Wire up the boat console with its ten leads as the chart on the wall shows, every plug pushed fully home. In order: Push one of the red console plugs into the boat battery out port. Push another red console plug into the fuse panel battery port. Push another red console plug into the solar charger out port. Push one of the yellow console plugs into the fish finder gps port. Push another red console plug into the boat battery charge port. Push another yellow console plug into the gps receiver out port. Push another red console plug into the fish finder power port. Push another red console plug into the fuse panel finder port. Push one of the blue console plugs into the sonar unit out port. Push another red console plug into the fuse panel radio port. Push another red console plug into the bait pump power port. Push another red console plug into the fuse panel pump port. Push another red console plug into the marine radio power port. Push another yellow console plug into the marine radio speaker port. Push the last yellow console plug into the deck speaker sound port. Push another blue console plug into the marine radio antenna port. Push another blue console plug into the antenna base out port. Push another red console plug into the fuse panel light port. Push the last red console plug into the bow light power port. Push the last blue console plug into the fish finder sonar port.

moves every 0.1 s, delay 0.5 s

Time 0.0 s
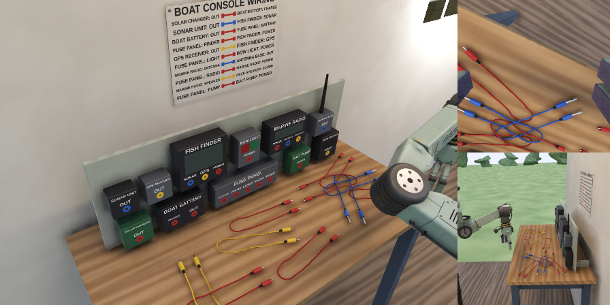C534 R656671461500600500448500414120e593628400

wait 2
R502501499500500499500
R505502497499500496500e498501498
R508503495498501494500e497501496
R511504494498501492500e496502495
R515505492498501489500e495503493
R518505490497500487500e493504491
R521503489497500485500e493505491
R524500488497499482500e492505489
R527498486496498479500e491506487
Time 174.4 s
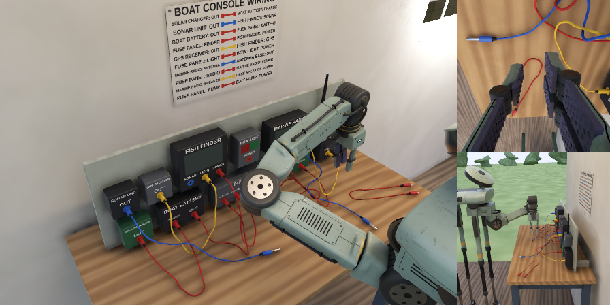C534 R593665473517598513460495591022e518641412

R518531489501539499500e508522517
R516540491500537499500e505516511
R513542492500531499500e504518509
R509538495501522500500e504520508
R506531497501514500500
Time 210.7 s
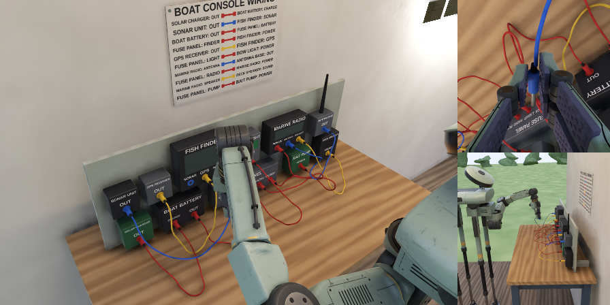C534 R498661425499598521400498503011e520629331

R488506517
R494503509
R499501503500500501500
R500501501
hold
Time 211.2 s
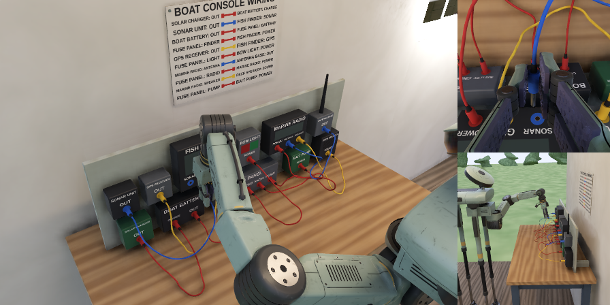C534 R484666440489598518417500444011e513630346

hold
hold
R498500502
R497500505500499500500
R496500506
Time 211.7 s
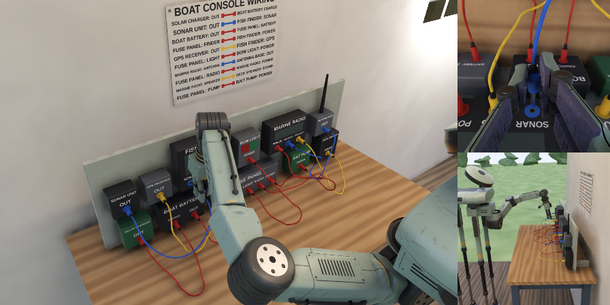C534 R481667443488598518418500443011e512631348

R497500506
R496500506
R495500507
R495500507
R495500507
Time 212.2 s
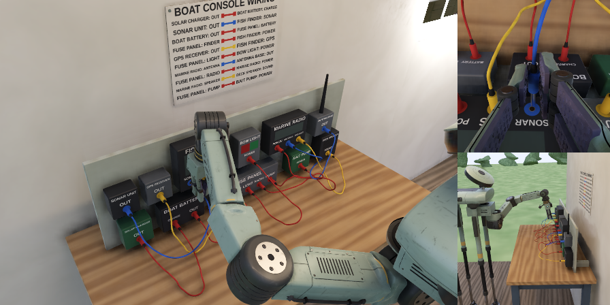C534 R480667444488598518419500442011e512631349

R495500507
R494500508
R494500508
R494500509
R492501510e500498507
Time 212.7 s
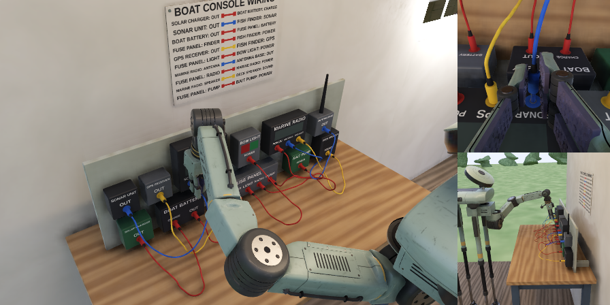C534 R478667448488598517418500442011e511631354

R493501510
R495501507
R496501505
R498501502
R501501499
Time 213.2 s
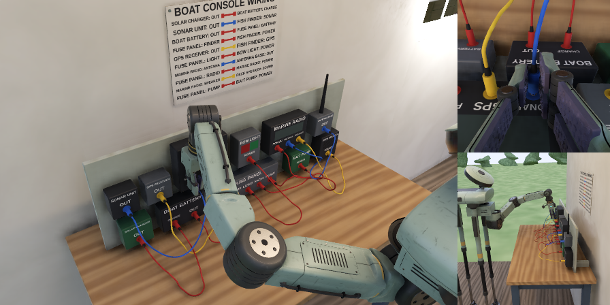C534 R476666451488598517418500442011e510631358

R501501498
hold
hold
R501500499500500500511
hold
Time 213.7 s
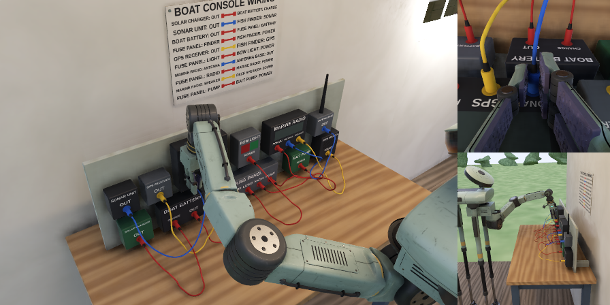C534 R476667452488598517418500442011e510631358

hold
R500500500
R503499496
R508496489
R512489482
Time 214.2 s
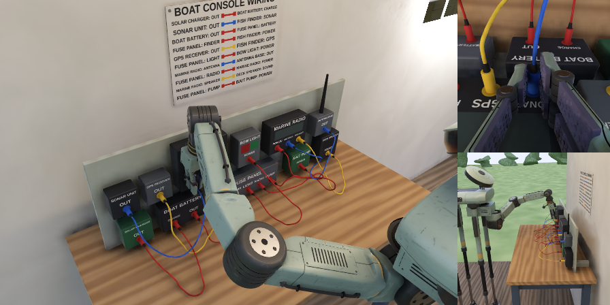C534 R476667451487598518418500442018e510631358

R514478479e509487481
R518472473e512484476
R525474464e515488467
R529475457e518491461
R530475456e519493462
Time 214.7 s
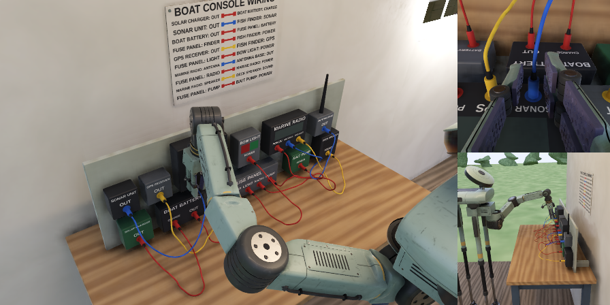C534 R479665447487597518418500442023e511630353

R528476459e519494466
R524480465e515498473
R519484473e508504482
R513488481
R507494488
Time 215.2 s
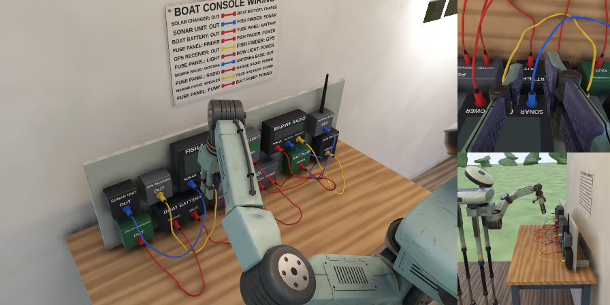C534 R491652430486597519419500442023e518625339

R503498495
hold
hold
hold
hold
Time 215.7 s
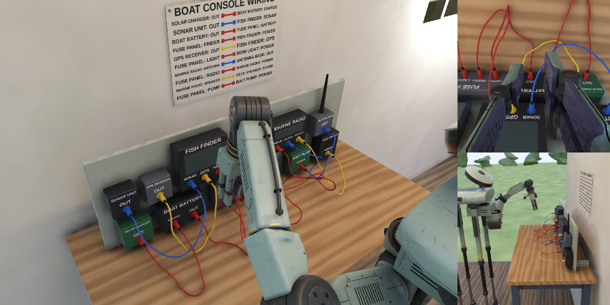C534 R501642414487597518418500442023e525625325

hold
hold
hold
hold
hold
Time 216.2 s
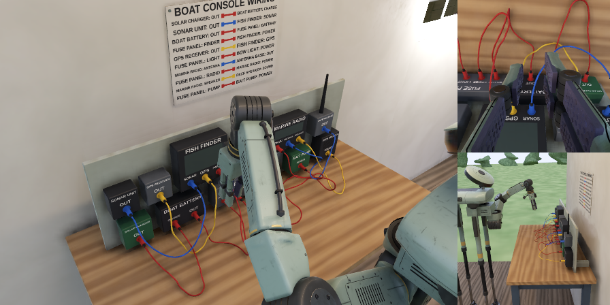C534 R501642414487598518418500442023e525625324

hold
hold
hold
hold
hold
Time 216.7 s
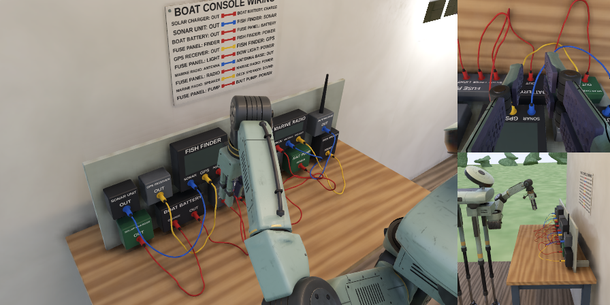C534 R501642414487598518418500442023e525625324

done
